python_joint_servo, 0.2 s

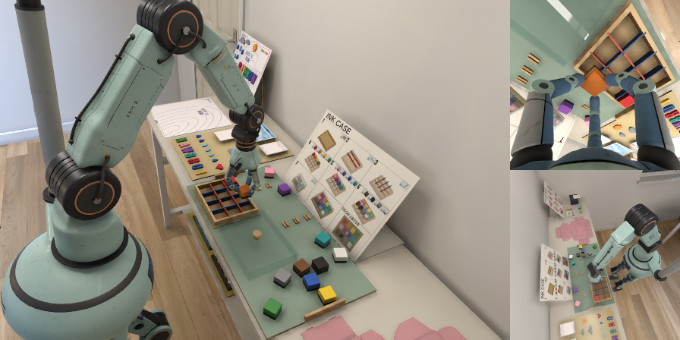R joints -15 26 116 -4 32 -85, 412 112 106, 0 -1 -100, -24 97 -1, 37, tips 0 -27 146, 22 13 146, -24 13 146. Torso joints 290. Base. Camera 12 -705 836, 38 71 -59, 90 -44 4
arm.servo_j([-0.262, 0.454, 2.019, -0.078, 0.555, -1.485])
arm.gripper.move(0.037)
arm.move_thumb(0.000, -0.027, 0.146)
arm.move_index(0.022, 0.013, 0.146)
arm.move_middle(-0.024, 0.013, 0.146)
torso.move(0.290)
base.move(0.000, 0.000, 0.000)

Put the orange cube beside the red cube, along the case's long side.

arm.servo_j([-0.375, 0.514, 1.938, -0.083, 0.582, -1.379])
arm.gripper.move(0.022)
arm.move_thumb(0.000, -0.019, 0.144)
arm.move_index(0.013, 0.008, 0.142)
arm.move_middle(-0.014, 0.008, 0.142)
